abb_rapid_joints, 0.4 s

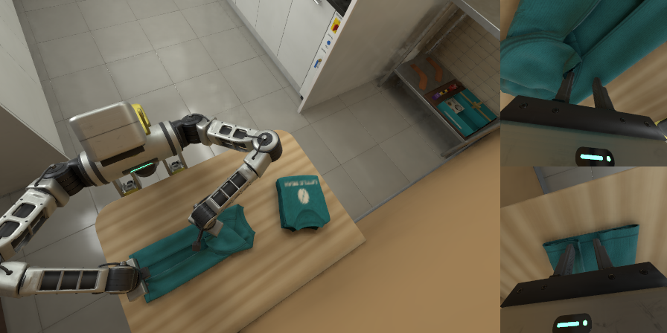R joints 122 37 -121 107 -69 74 -29, 421 -153 825, 1 0 -100, -100 0 -1, 35. L joints 118 35 -111 116 -71 77 17, 371 110 830, 0 0 -100, -85 -53 0, 35. Torso joints 229. Base. Camera 534 68 1768, -30 30 -91, 49 86 12
T_ROB_R: MoveAbsJ [122.1,36.8,-120.6,107.5,-68.6,73.8,-29.3], vmax, fine, tool0;
T_ROB_R: g_MoveTo 35.4;
T_ROB_L: MoveAbsJ [118.2,34.9,-110.8,115.9,-70.7,77.0,16.7], vmax, fine, tool0;
T_ROB_L: g_MoveTo 35.1;
Set_torso [229.1];
Set_base [0.0,0.0,0.0];

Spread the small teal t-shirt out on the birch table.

T_ROB_R: MoveAbsJ [122.2,36.9,-120.5,108.0,-68.6,73.8,-28.9], vmax, fine, tool0;
T_ROB_L: MoveAbsJ [118.2,34.7,-110.7,116.3,-70.6,76.9,17.1], vmax, fine, tool0;
Set_base [-0.1,0.0,0.0];
